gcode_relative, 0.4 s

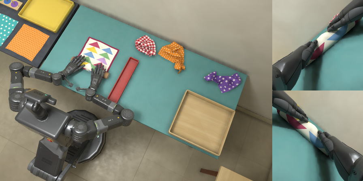R 483 -71 -11, 43 10 -90, 88 18 44, 29, tips 55 105 73, 27 143 97, 4 154 102, -17 145 98, -40 123 85. L 486 92 -10, 43 -9 -90, -88 19 -44, 28, tips 55 -105 73, 27 -142 98, 4 -153 102, -17 -145 97, -39 -123 85. Base. Camera 75 -577 1626, 26 11 -96, 42 -91 1

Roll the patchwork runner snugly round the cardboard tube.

T1 G91 G1 X12.5 Y-1.0 Z0.4 A0.0 B0.0 C0.0 S29.3
T2 G91 G1 X12.6 Y-0.6 Z-0.3 A0.0 B0.0 C0.0 S29.5
T2 M100 (thumb) 0.3 0.1 1.0
